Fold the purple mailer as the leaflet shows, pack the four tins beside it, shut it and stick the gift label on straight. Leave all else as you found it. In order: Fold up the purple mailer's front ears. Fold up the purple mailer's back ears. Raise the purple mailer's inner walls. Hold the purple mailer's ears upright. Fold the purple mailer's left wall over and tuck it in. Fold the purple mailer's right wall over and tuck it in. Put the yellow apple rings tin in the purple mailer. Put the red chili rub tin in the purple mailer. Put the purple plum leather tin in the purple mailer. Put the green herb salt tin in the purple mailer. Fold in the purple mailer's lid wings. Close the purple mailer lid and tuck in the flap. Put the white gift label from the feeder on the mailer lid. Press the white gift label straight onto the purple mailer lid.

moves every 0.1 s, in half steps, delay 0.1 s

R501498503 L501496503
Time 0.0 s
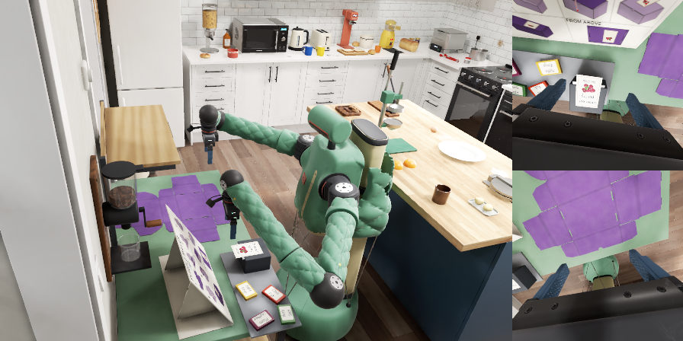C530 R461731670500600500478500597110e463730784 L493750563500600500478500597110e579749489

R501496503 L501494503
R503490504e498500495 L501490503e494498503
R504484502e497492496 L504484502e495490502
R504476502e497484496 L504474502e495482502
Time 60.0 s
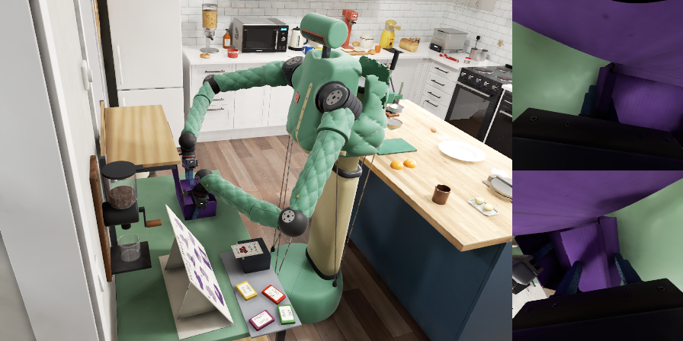C530 R435780684506593463464537586054e453693825 L447795636477597492467500594010e555733558

R490532502531504528492
R487532502527504526500
R488538501524504527490
R488536505519506524494
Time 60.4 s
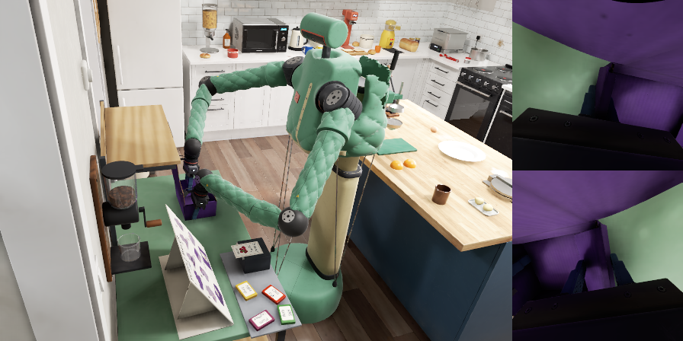C530 R433786685488598483462512592037e449692815 L447795635477597491467501594010e555732558

R494534503511504517491
R494530506506502510500
R496516512503500506471
R494506515
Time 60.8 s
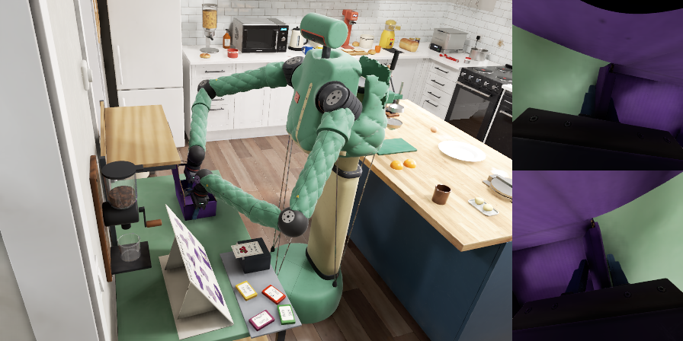C530 R431792685477597490464501593035e448696809 L447795635477597492467500594010e555732558

R496504516502500501490
R498502508502498501493
R498502508502500501494
R498500508502500501485
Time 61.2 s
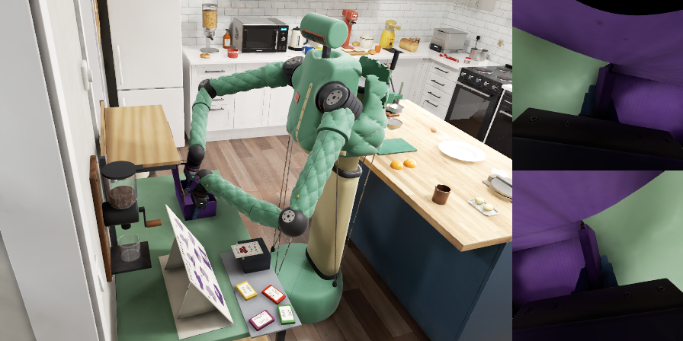C530 R430793688476597490464500593016e448696811 L447795635477597491467501595010e555732558

Re495494493
hold
hold
hold
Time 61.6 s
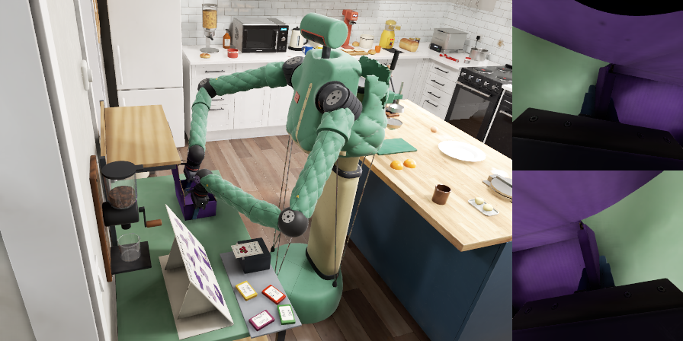C530 R430793688476597491465500593009e448695811 L446795636477597492468500595010e555733558

hold
R500500504
R500504504
R500510504500498500504
R500516504
R500522504
R500528504
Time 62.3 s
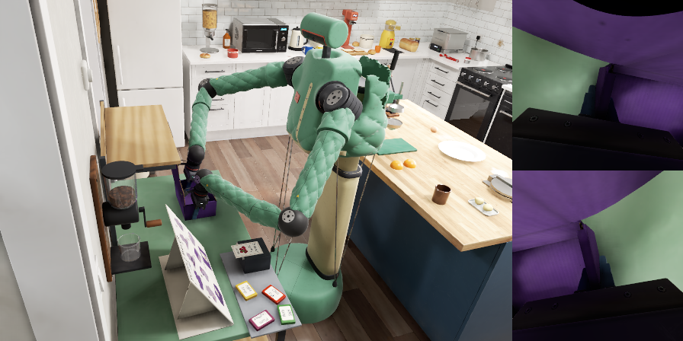C530 R430793688476597491464500593009e448695811 L446795636477597492468500595010e554732558

R500532504
R500536504
R502536505501498498504
R502536505
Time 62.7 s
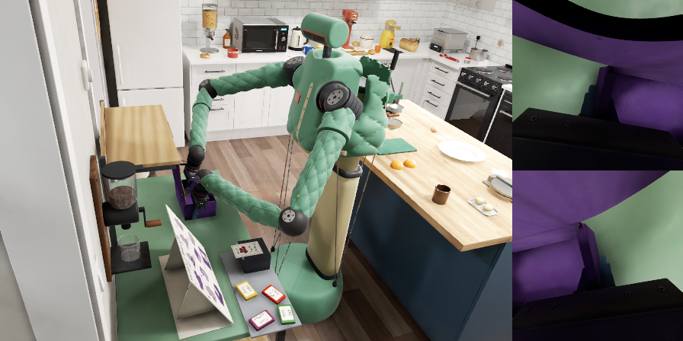C530 R430794688476597491465500594009e448696811 L447795636477597492468500595010e554732558

R500498500497500501500 L500498500500500500500
hold
R502498501500500500500
hold
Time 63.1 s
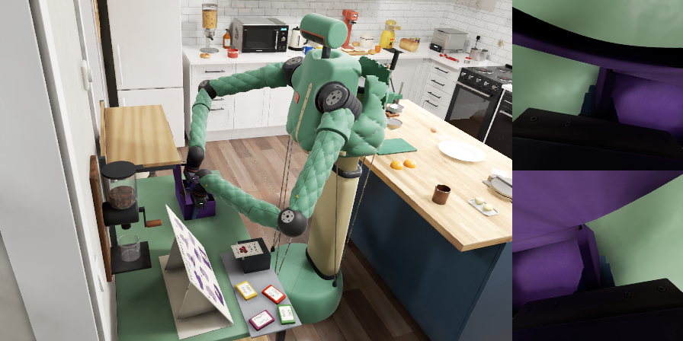C530 R430794688476597491465500594009e448696811 L446795636477597492468501595010e554733558

hold
R509488496 L507490495
R516482488500500500500 L514484487
R533482463500502500500 L529484463499502502500
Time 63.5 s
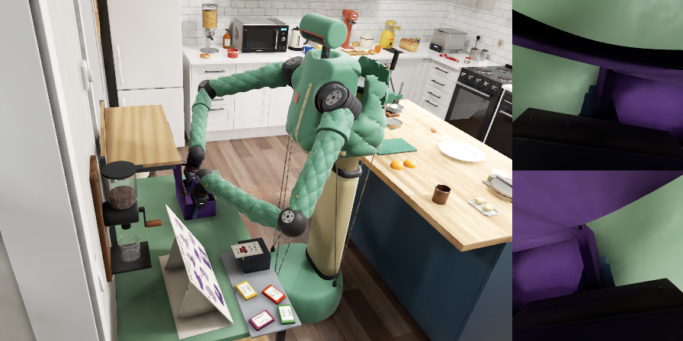C530 R430793687476597491466500594009e448696811 L447794635477597492468500595010e555732558

R553490442500504500500e487518439 L545490440500504500500
R566494426e487524423 L556496424500506500500
R567494425500504500500e490528420 L557496422500506500500
R566498426501504498500e495532420 L556498424500506500500
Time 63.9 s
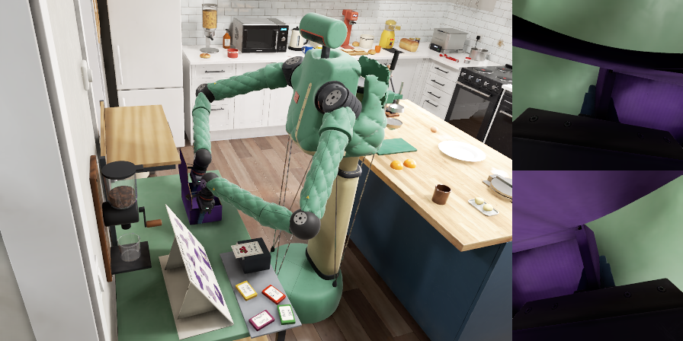C530 R441792676475597492468500595009e446699802 L456792623477597493470500595010e565728549

R567500429501504498500e496532418 L556500425
R559502436500502500500e499530425 L551502434499504502500
R551502446500502500500e501526435 L543502444497504501500
R534506466 L528506465
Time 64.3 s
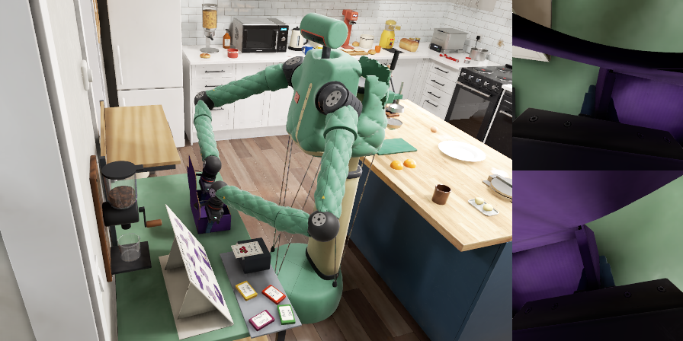C530 R453792661475597493472500596009e446705787 L467793608476597494473500596010e579720539

R516512488 L512512486
R504510500
hold
hold
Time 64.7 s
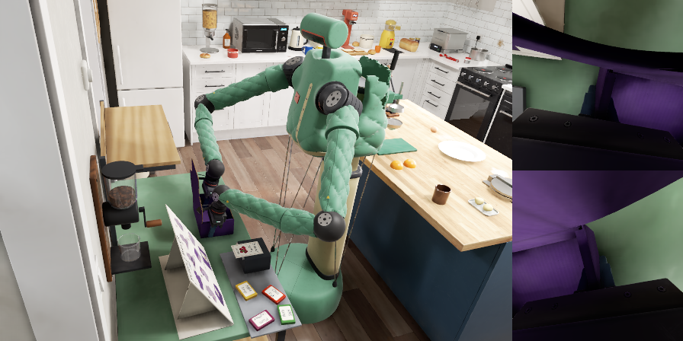C530 R456794658475597493472500596009e447708781 L469795605477597493474500597010e584718537

L502500501
hold
hold
L501496503500500500500
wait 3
R502498501500500500510 L501496503500500500510
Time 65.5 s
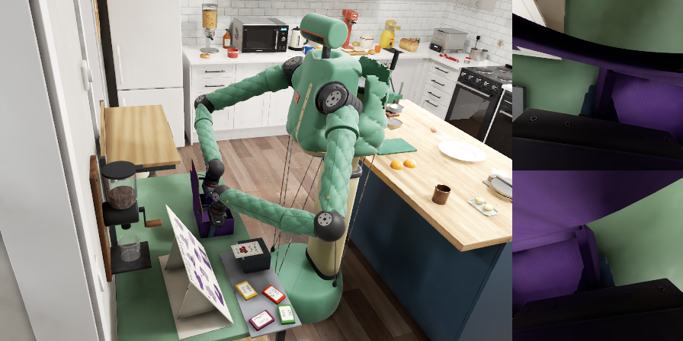C530 R456794658475597493472500596009e447708781 L469795604477597494474500596010e584718537

R504498502500500500506 L501498503500500500507
hold
R501496503
R499498502500500500510 L502498501497500501508
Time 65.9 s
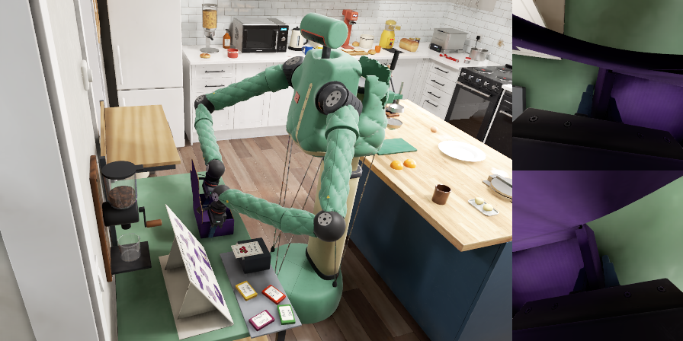C530 R457794658476597493472500596015e447708781 L469795605477597494474500596017e584718537

R501498503
L501498503500500500500
hold
hold
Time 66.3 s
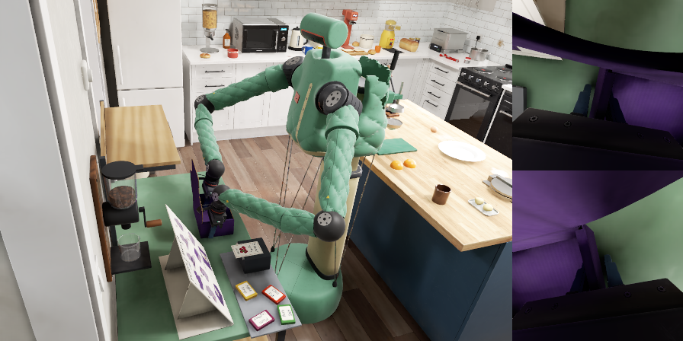C530 R456794658476597493472500596025e447708781 L469795605477597493474500597025e584718537

hold
R501490503 L504492502
R504474505 L507478504
R508450506499500497500 L513456505
R516422508500500496500e486466506 L521428507501500498500
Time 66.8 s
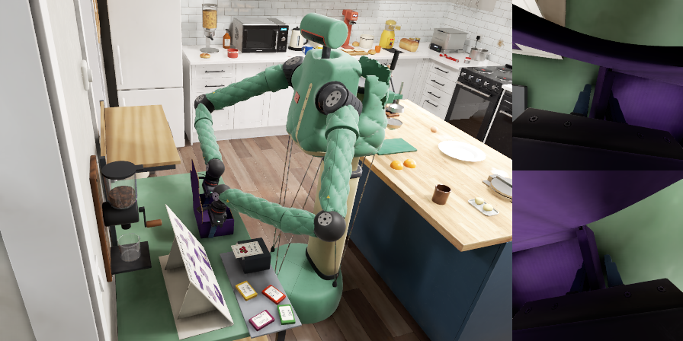C530 R457792658476597493472500596025e446708782 L469793605477597494474500597025e584717537

R517402516500500496500e482456513 L528406506502500496500
R515396528497500494500e485452533 L533398502500502496500
R508404549492500494505 L535404485498510495505
R498420572488498493500 L536420458498522495500
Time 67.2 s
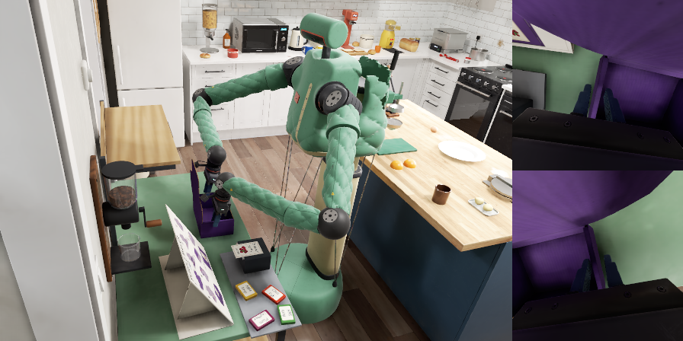C530 R459774661479597492472502596025e443699787 L475776605479598494474500597025e586710532

R492434588483496493506 L537434434499532493506
R490442592480496494500e528462630 L539444426498536492500
R489448585482496495500e531462621 L540450421498536492504
R492460562487496495500e526472587 L538456420498536495500
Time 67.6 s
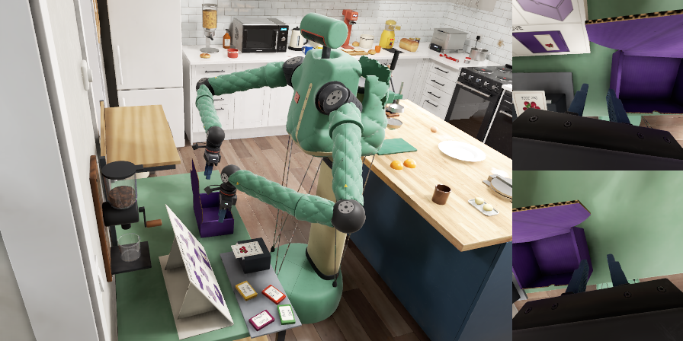C530 R458760677483597481470513595035e447691811 L482762594482598497494502600034e596696525

R496474541490498497500e520484556 L540466417498538495505
L540476417497536494500
L540486417497536494504
L540494412497536494500
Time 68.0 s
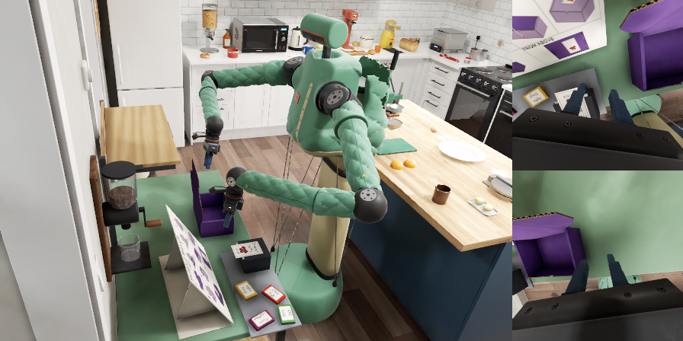C530 R457754686486595474469521593035e451687825 L490755577486599500520503598043e610682521

R501498503 L541504415497536494505
L543510414497536494500
L544516413497538494505
L542520413497538494500
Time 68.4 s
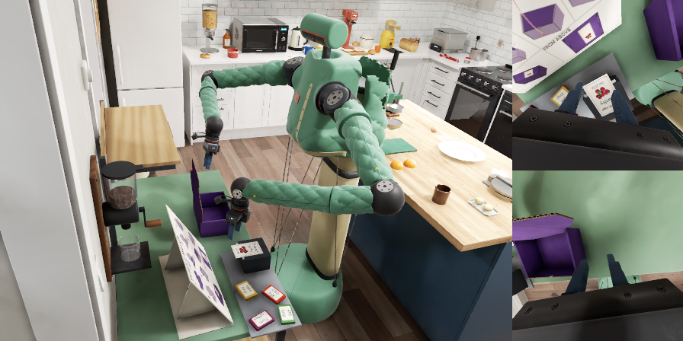C530 R457754686486595474469521593035e451687825 L498756559490600501545504589052e621672519

L537524413497536494505
L533528416497536494500
L530530418497536494505
L528532422497536494500
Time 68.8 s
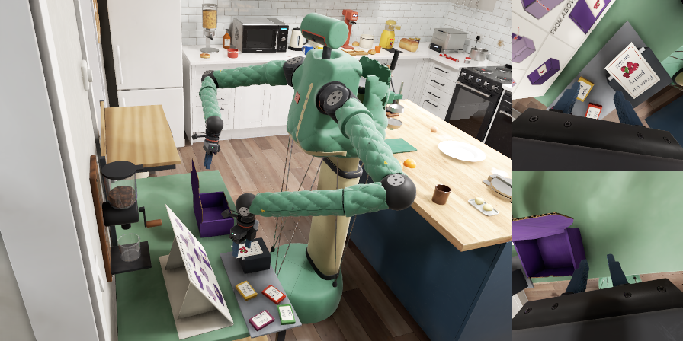C530 R457754686486595474469521593035e451687825 L506762541495600501567502574062e628667519

L526530430497532494500
L519522447497524496500
L512512468498516499500
L507502488
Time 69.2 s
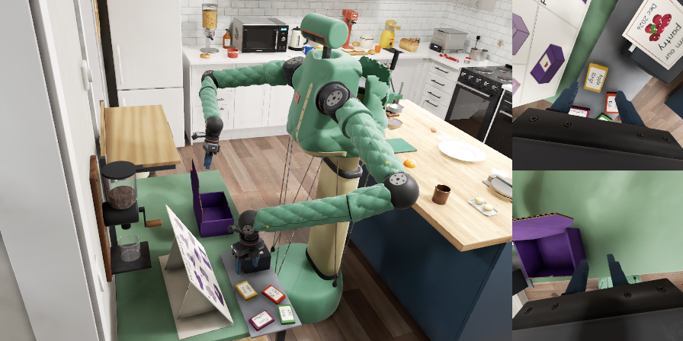C530 R457754686486595474469521593035e451687825 L511769526499600501582500558067e629666520

L503498499498502499503
L501496503
hold
R501498503
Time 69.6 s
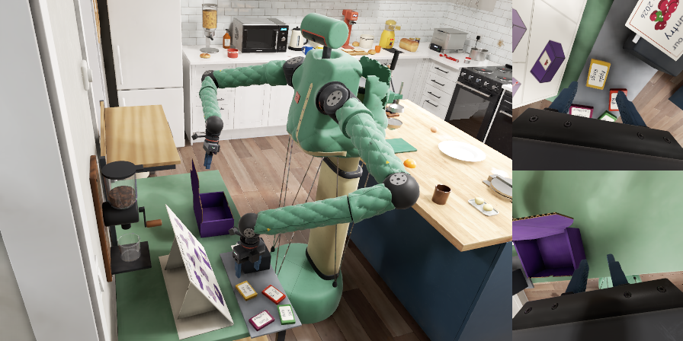C530 R457754686486595474469521593035e451687825 L511769524500600500584500555070e629666520

hold
hold
L501496503
hold
hold
L502494501
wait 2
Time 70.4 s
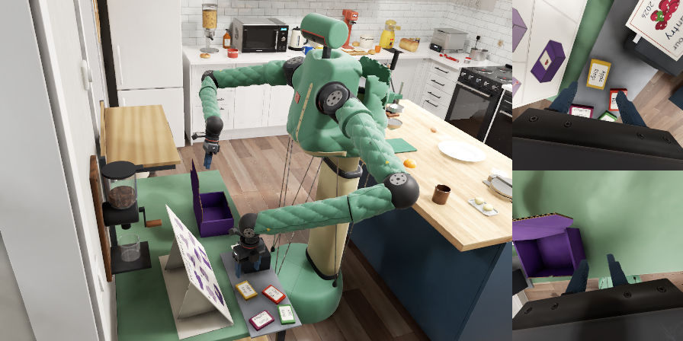C530 R457754686486595474469521593035e451687825 L511769524500600500583500555070e629666520

hold
L501512503
L501530503e476516499
L503558504e470530500
L501574503500500500500
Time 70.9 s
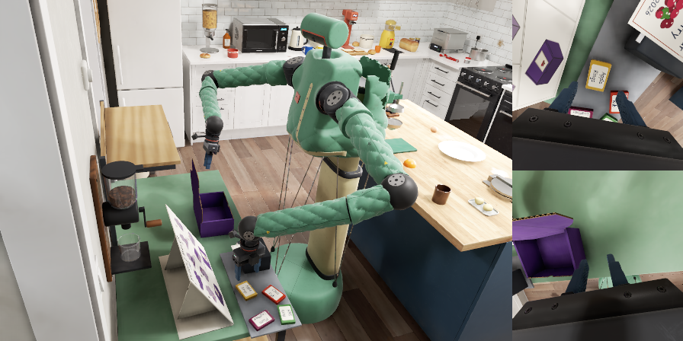C530 R457754686486595474469521593035e451687825 L511774524500600500584500555070e628667520

L504582505
L503572504
L504556502
L501538503
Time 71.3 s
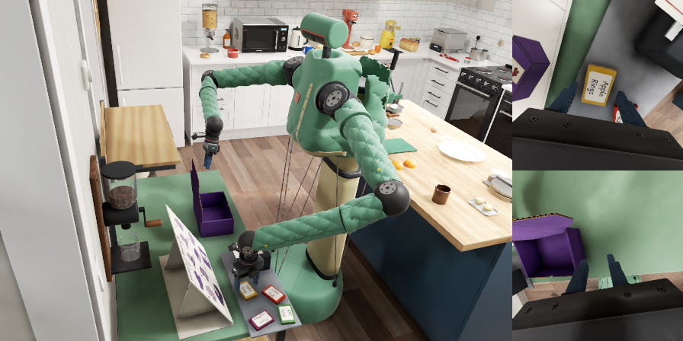C530 R457754686486595474469521593035e451687825 L512790524500600500584500555070e624674520

L502516501
hold
hold
L501494503500500500470
hold
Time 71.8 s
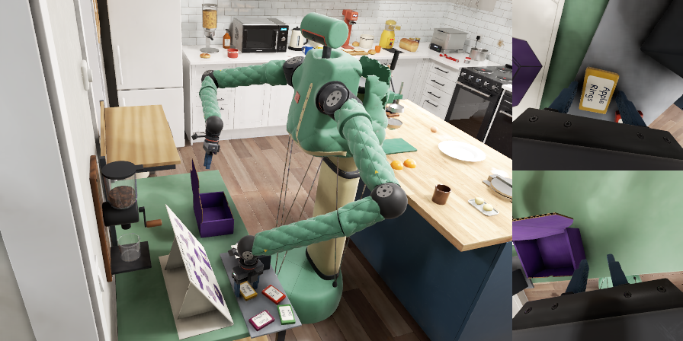C530 R457754686486595474469521593035e451687825 L512794524500600500584500555070e623677520

hold
hold
hold
hold
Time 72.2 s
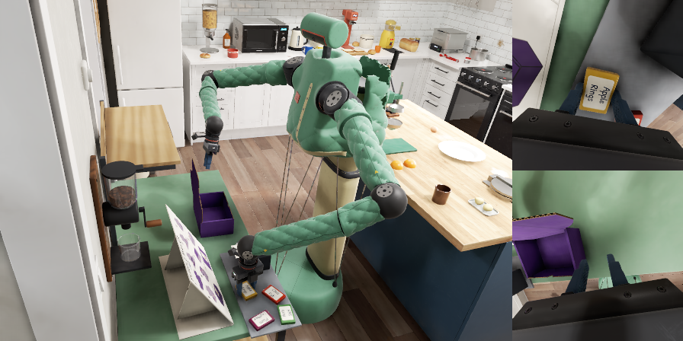C530 R457754686486595474469521593035e451687825 L512794524500600500584500555051e623677520

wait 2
L501478503
L502456501
L502422501
L501400507502502501500
L490400531509506500500
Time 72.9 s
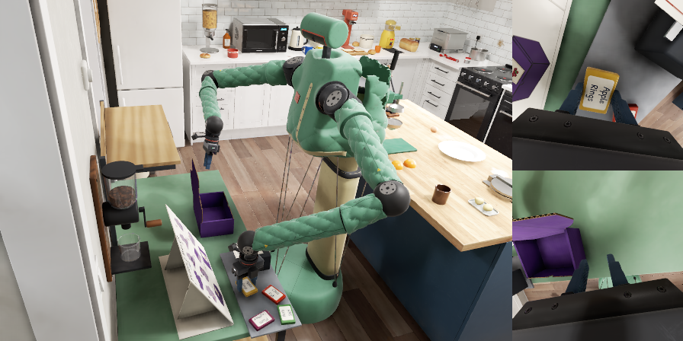C530 R457754686486595474469521593035e451687825 L512786524500600500584500555051e625673520

L480416559516508500500
L469442588515510497500
L464462601507512495500
L466482607495512493500e439542499
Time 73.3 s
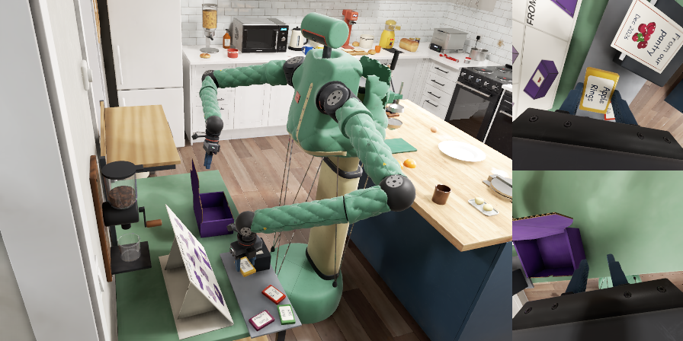C530 R457754686486595474469521593035e451687825 L508769535500600508586496550051e626669519

L468488607486512492500
L467490605479512493500
L466494607478510495500
L466496607479508498500
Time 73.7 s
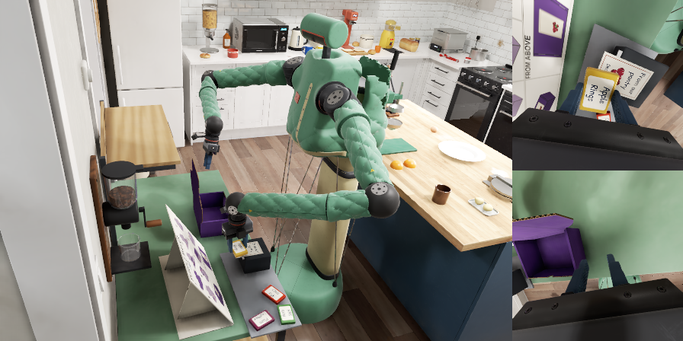C530 R457754686486595474469521593035e451687825 L501767556506600500590495543051e614677520

L465496608483508502500
L462494609487508507500
L461494608492506511500
L459494612498504517500e429550523
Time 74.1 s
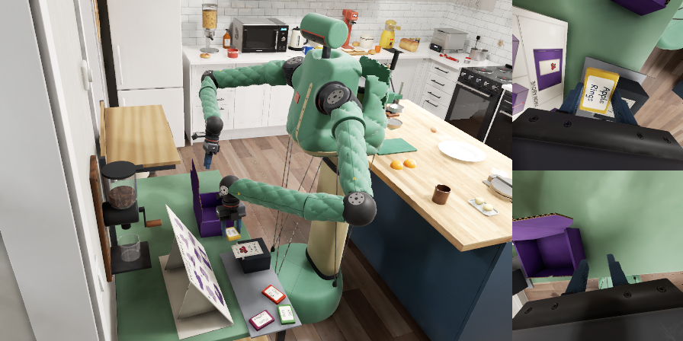C530 R457754686486595474469521593035e451687825 L493766577504599487592501538051e599689523

L460494610505504521500e438544524
L461494613509504518500e436546527
L462498614509504514500
L462502614508506506500
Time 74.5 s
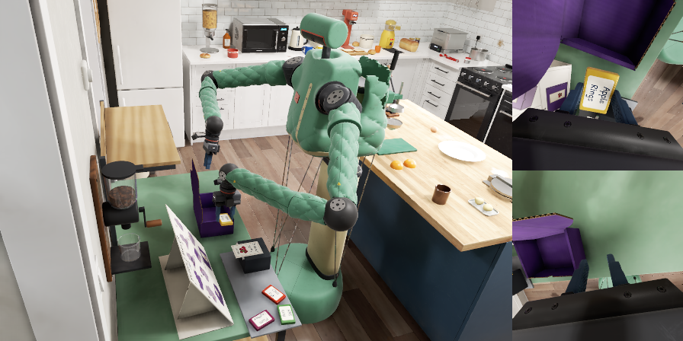C530 R457754686486595474469521593035e451687825 L484766599492599488593512536051e587698527

L463504612506506501500
L464506610507508495500
L465508613507508490500
L467508609508508489500
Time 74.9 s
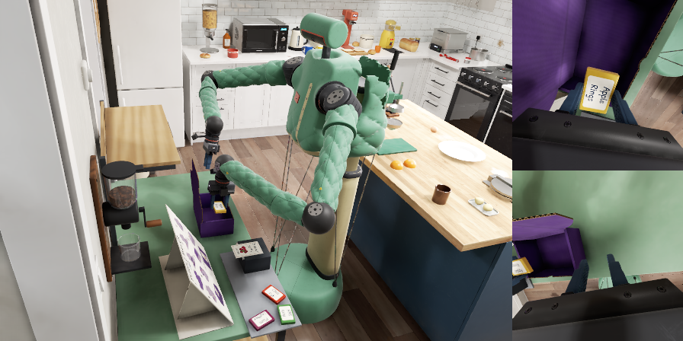C530 R457754686486595474469521593035e451687825 L476767622490599494594511532051e570710536

L471508605507508488500
L476506583506508489500
L486504556
L494500528502502496500
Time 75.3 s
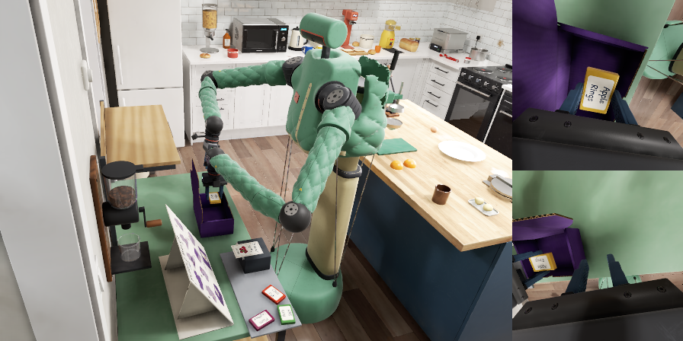C530 R457754686486595474469521593035e451687825 L470769642499600499596502527051e553718548

hold
hold
L503498499
hold
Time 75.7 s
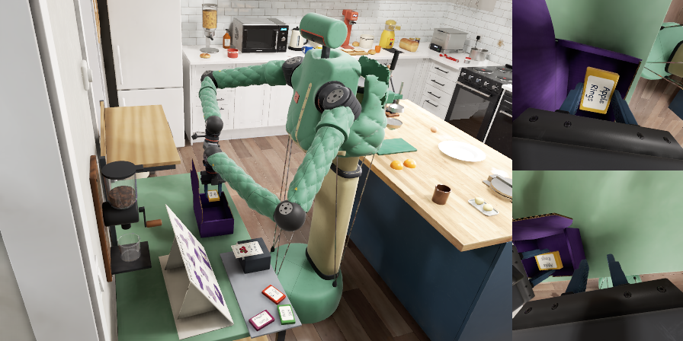C530 R457754686486595474469521593035e451687825 L469770646500600500596500526051e550720550

hold
L503498499
L504498497
hold
L503498499
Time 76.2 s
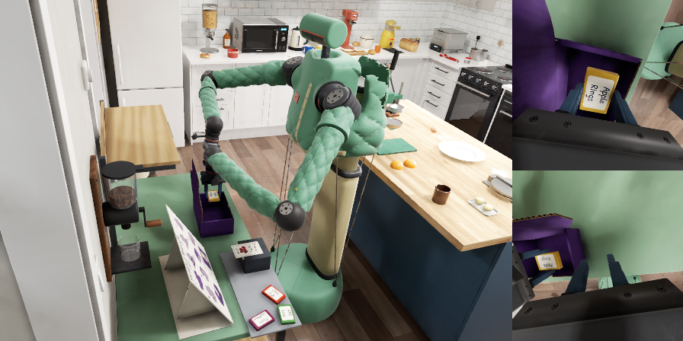C530 R457754686486595474469521593035e451687825 L469770646500600500596500527051e550720550

hold
hold
L502512501e496500503
L500532500
L500560500
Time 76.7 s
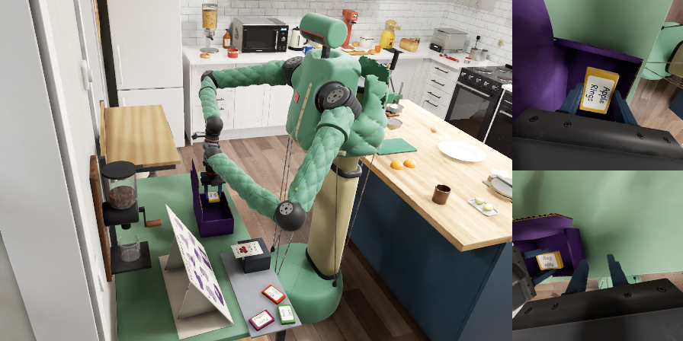C530 R457754686486595474469521593035e451687825 L469772646500600500596500527051e550719550

L500580500
L501582498501500503500
L501574498
L503556499
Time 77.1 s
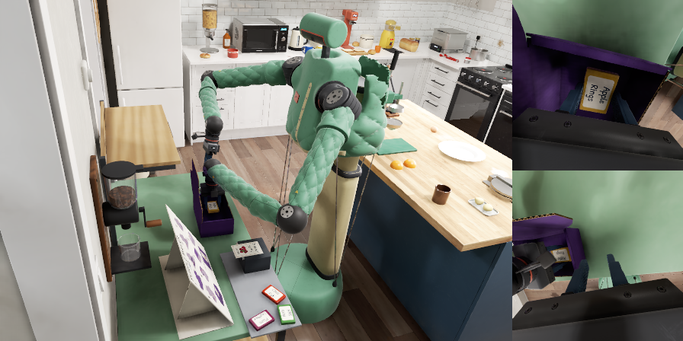C530 R457754686486595474469521593035e451687825 L468788646500600500596500527051e553724552

L502538501500500500511
L502518501
hold
hold
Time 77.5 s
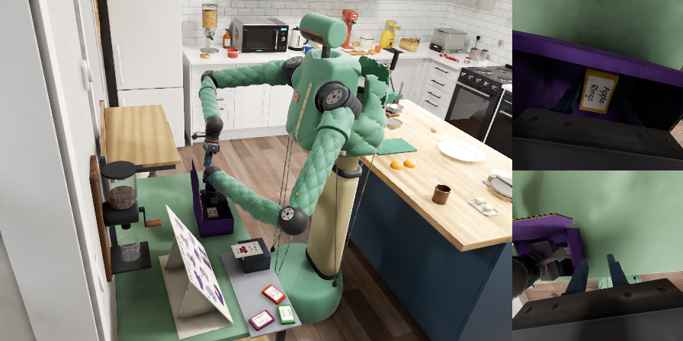C530 R457754686486595474469521593035e451687825 L468795646500600500596500527062e554728554

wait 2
L500480500
L500458500
L501428498
L505408498
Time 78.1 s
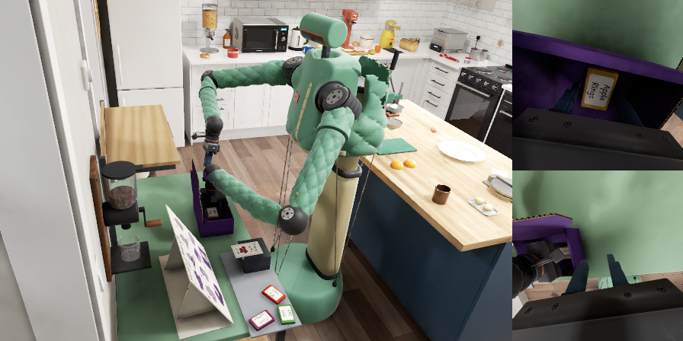C530 R457754686486595474469521593035e451687825 L468792646500600500596500527062e554726553

L509396491498498499500
L517404477499496497500
L533436447498494495500e520458463
L545468420498490492503
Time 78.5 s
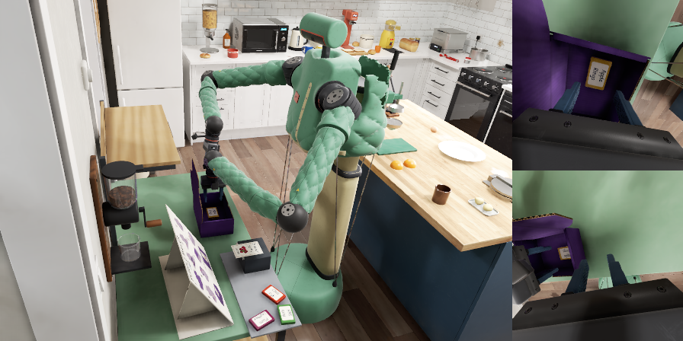C530 R457754686486595474469521593035e451687825 L470773644500600500596500528062e553720549

L555488405497488494500
L556494403498488499500
L554494402499486506500
L553494404499484511500
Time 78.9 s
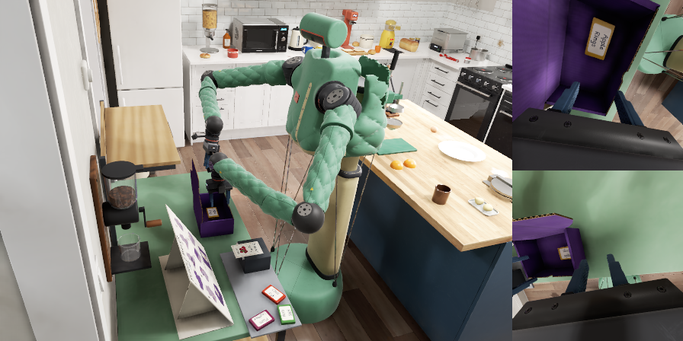C530 R457754686486595474469521593035e451687825 L479768626503600498594497535065e567711538

L551496407500484513500
L552496403499484515500
L552496406499484511500
L553496404499482506503
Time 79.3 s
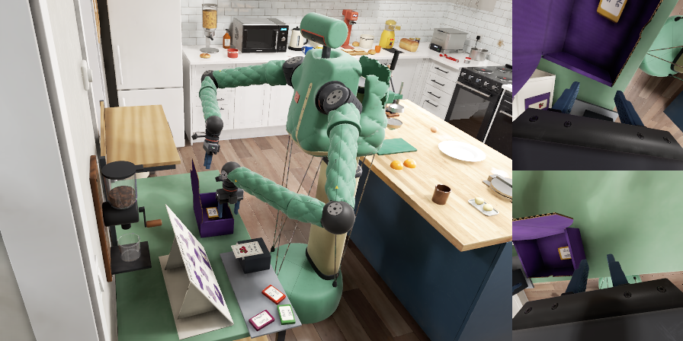C530 R457754686486595474469521593035e451687825 L489768608496600498590505544065e590701528

L553494404497482501500
L556496407497482496500
L556496407498482490500
L558498404498482487500
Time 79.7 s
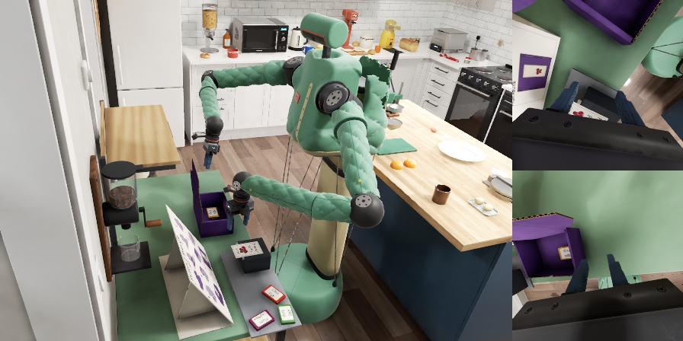C530 R457754686486595474469521593035e451687825 L501768586493600496582508556068e609688522

L557498406498484487500
L557498406499484488500
L557496406500486491500
L555498409499488493500
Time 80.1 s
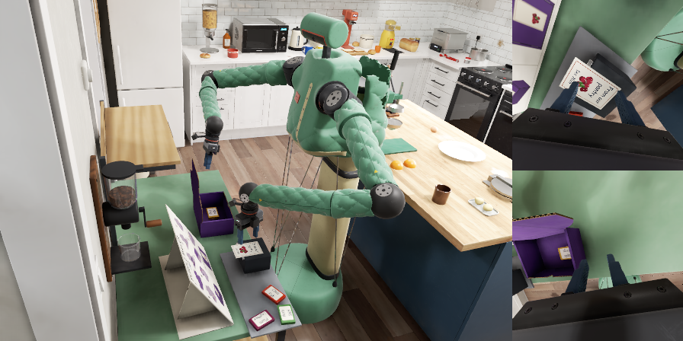C530 R457754686486595474469521593035e451687825 L513768566503600495575501566068e623676520

L558498404500490496500
L553498408503492499500
L554498406503496504500
L552498406503498506500
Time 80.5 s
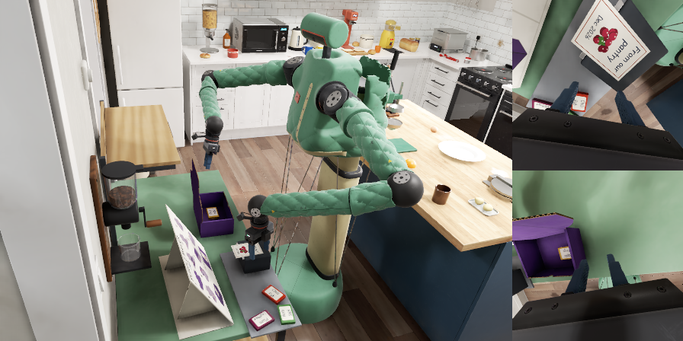C530 R457754686486595474469521593035e451687825 L524768546506600496570498571068e634663520

L551498409503498506500
L550500415503498506503
L538500432502498505500
L526498455502498505500
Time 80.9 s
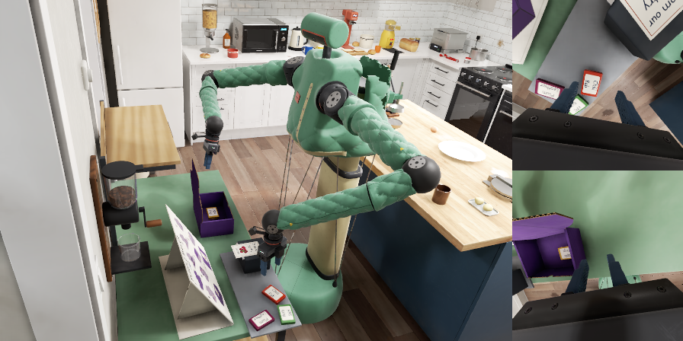C530 R457754686486595474469521593035e451687825 L534769527502600499569499572068e643650522

L514496478
hold
hold
hold
hold
